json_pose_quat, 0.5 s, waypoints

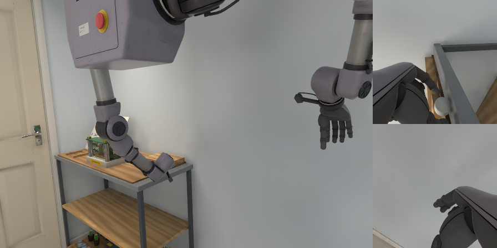R 487 -387 268, 0 0 -100, 100 0 0, 96, tips 15 -12 123, 26 105 124, 5 106 125, -16 106 122, -40 102 103. L 440 377 27, 5 82 -57, -99 -5 -15, 27, tips 15 -17 124, 23 -75 125, 5 -43 74, -11 -40 66, -27 -37 60. Base. Camera -376 -542 453, 74 66 -14, 66 -75 -4
{"right": {"position": [0.487, -0.387, 0.268], "rotation": [0.000, 0.707, 0.707, 0.000], "gripper": 0.096, "thumb": [0.015, -0.012, 0.123], "index": [0.026, 0.105, 0.124], "middle": [0.005, 0.106, 0.125], "ring": [-0.016, 0.106, 0.122], "little": [-0.040, 0.102, 0.103]}, "left": {"position": [0.440, 0.377, 0.027], "rotation": [0.365, -0.666, 0.585, 0.285], "gripper": 0.027, "thumb": [0.015, -0.017, 0.124], "index": [0.023, -0.075, 0.125], "middle": [0.005, -0.043, 0.074], "ring": [-0.011, -0.040, 0.066], "little": [-0.027, -0.037, 0.060]}, "base": [0.000, 0.000, 0.000]}

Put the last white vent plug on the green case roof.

{"right": {"position": [0.487, -0.386, 0.268]}, "left": {"position": [0.440, 0.380, 0.023], "rotation": [0.364, -0.666, 0.585, 0.285], "gripper": 0.021, "thumb": [0.015, -0.023, 0.124], "index": [0.023, -0.071, 0.125], "middle": [0.005, -0.044, 0.075], "little": [-0.027, -0.037, 0.059]}}
